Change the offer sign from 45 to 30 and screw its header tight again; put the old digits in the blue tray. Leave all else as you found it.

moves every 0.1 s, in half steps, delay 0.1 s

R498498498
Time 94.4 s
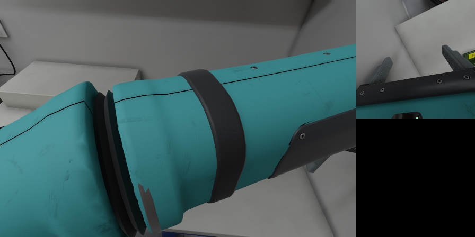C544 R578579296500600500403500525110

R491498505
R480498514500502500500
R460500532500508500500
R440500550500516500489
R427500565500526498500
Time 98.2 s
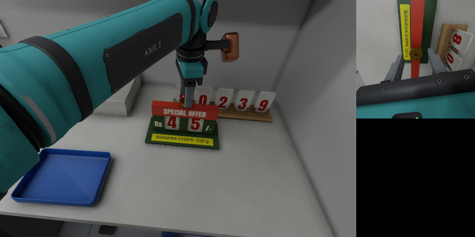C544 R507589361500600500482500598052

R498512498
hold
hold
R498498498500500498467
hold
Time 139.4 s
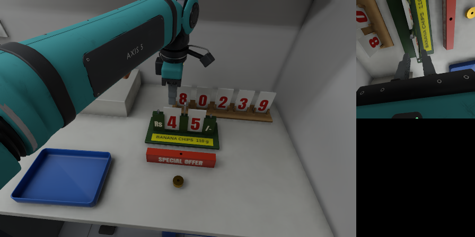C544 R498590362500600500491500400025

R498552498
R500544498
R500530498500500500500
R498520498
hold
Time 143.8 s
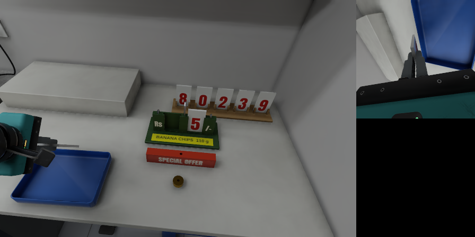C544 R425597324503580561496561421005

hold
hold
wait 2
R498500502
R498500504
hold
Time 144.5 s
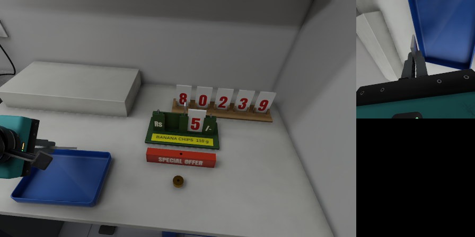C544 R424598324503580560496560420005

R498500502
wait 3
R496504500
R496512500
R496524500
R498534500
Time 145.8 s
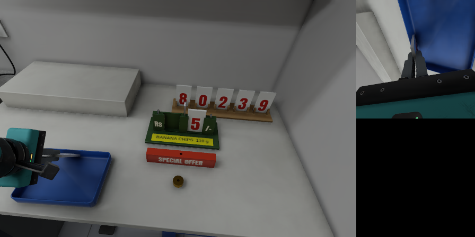C544 R424607324503580560496560420005

hold
hold
R498500498
R497506490
R496514477
R496528465
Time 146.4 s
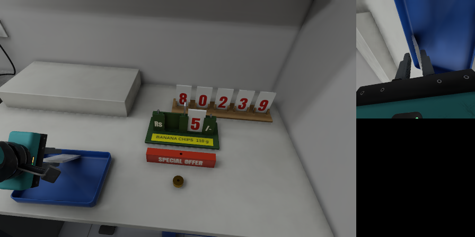C544 R424609323503580560495560420022

R496538461
R496542465
R497540474
R496530485
R497520492
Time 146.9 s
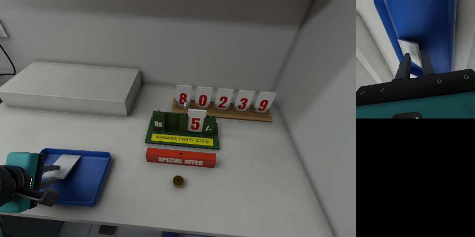C544 R423617316503579561495561421022

hold
R498504498
hold
hold
hold
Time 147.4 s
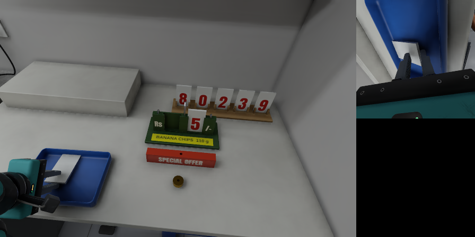C544 R423620314503580560495561421022

R499484494
R499470486
R504456484
R509452489500500498500
R520456500
R531464511498500500500
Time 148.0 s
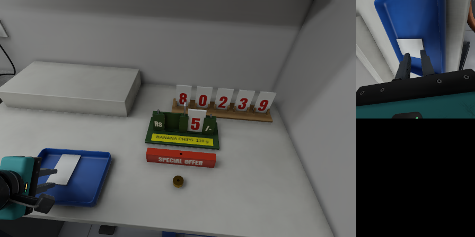C544 R424613312503580560496561421022

R536472518496500502500
R534478520496500504500
R534482522
R536484524496500502500
R536484524496500502500
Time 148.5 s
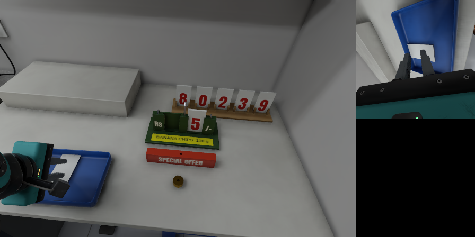C544 R432607315501581558495558419022

R538482524494500501500
R543480527496502502500
R549478529496502500500
R555476534496502496500
R570470544497504492500
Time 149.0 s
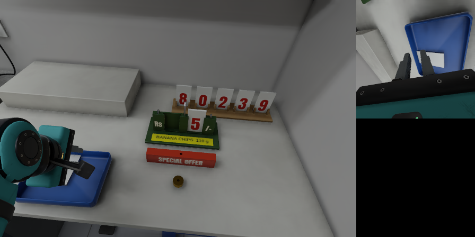C544 R441603321500583555494555417022

R585466551499506486500
R598462559500506484500
R604462559500506480503
R610462564500508480500
R610462564500508482500
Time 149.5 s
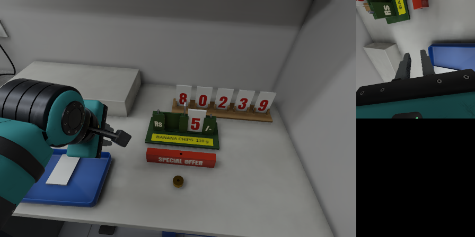C544 R461595332508584554497555416025

R610464564498508484500
R610466564498506484500
R610468564500506484500
R610470564499506486500
R610472564499506488500
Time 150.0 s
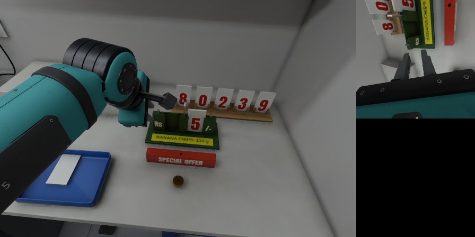C544 R486587347521582553500554416025

R610476564497504490500
R608480564495504493500
R608484562488504497500
R606488562481502504500
R604494559475502511500
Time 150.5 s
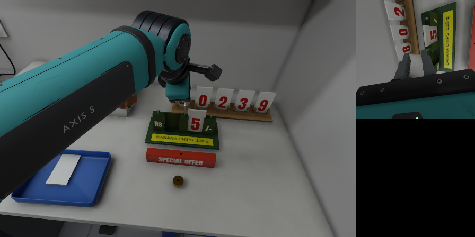C544 R511582362527583549500551414025

R604498557470502517500
R603502557468502519500
R603508555468502519500
R601514555470500517500
R601522555470500517500
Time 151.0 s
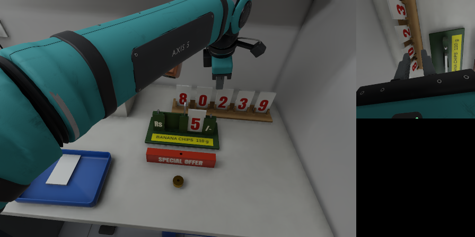C544 R533581374518594530495531405025

R597530553470502519500
R591542550470502517500
R583548547474502515500
R564544537483500510500
R544534525489500505500
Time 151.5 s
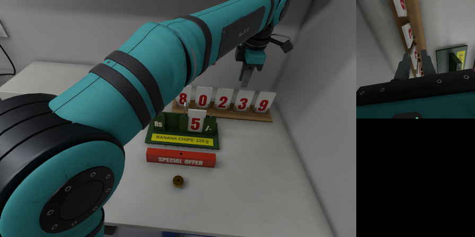C544 R558590388502600505491505400025

R521518510
hold
R500500500
hold
hold
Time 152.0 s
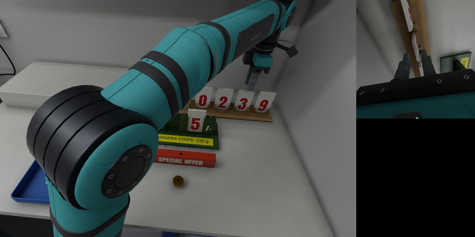C544 R564595391500600500491500400025

hold
hold
R496496498
R496494496
hold
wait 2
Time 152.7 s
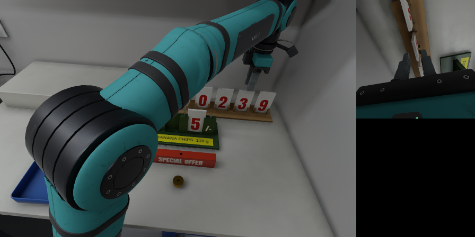C544 R564595391500600500491500400025

R498508500
R496520500
R496536500
R496540498
R496536498
R496524498
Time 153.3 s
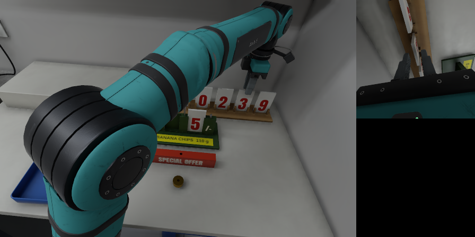C544 R564601391500600500491500400025

hold
R498502500
hold
R498498500500500500475
R498496498
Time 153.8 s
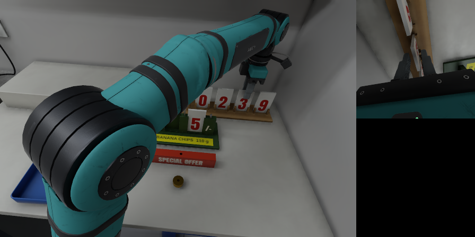C544 R564604391500600500491500400025

hold
hold
hold
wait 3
R496480500
R496462500
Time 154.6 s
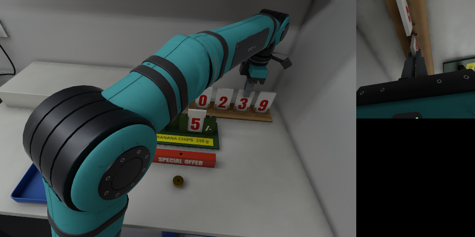C544 R564604391500600500491500400005

R496438500502500498500
R496424498504500496500
R494414497511500489500
R488412497520500484500
R479414494529500477500
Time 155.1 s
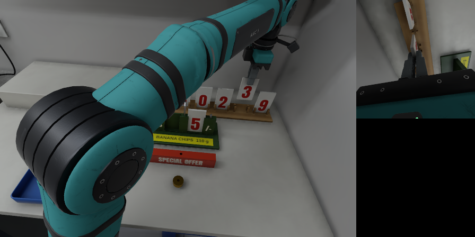C544 R563589391503600504491504400005

R469418491533500475500
R457424485533500475500
R448430482533500475500
R440440479533500477500
R432448475533498477500
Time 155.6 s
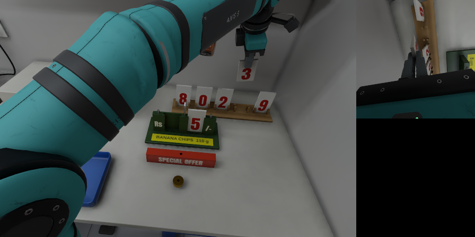C544 R555572389522593528495530405005

R429458472532498479500
R425466472530498481500
R421474467
R419482465504500500500
R416490461487500513500
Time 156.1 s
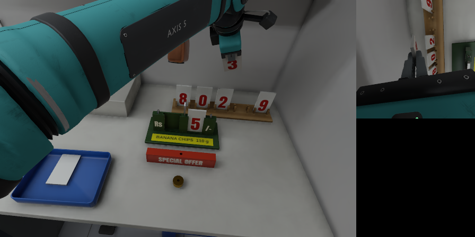C544 R538564383534581547501550413005

R414498457474500519500
R412500454465500524500
R413504452461500526500
R412508454461500528500
R412510454461500528500
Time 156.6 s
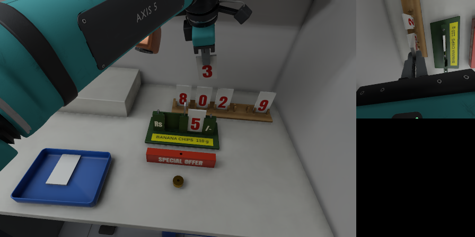C544 R519564373520594528495530405005

R413514452461500528500
R414516455463500526500
R428514462472500519500
R445510472482500514500
R470506483
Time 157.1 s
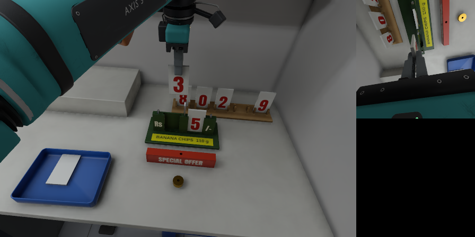C544 R501567364503600504491504400005

hold
R496500498
hold
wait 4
R500498496
hold
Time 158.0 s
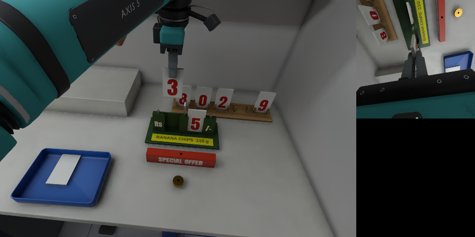C544 R498568362500600500491500400005

hold
hold
R500508498
R498522498
R498546498
R498562498
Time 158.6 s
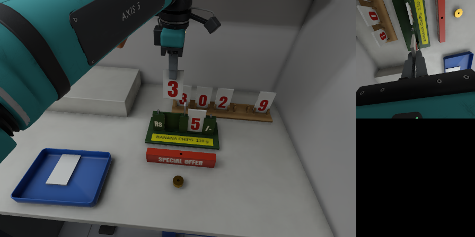C544 R498570362500600500491500400005

R498564498
R498554498
R498542498
R498536498
R498544498
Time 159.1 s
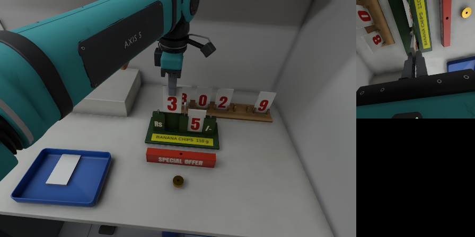C544 R498584362500600500491500400005

R498556498
R498568498
R498566498
R498550498
R498532498
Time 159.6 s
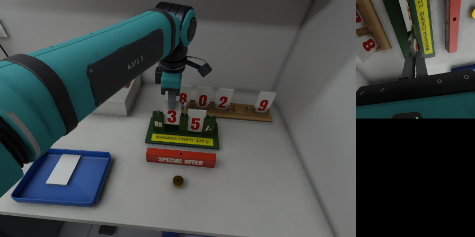C544 R498597362500600500491500400005

R498514498
R498504498
hold
hold
R498498498500500500521
hold
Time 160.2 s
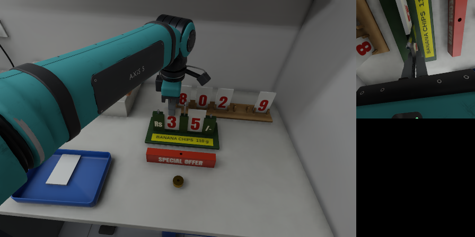C544 R498602362500600500491500400005

hold
hold
hold
hold
R500484498
R500466498
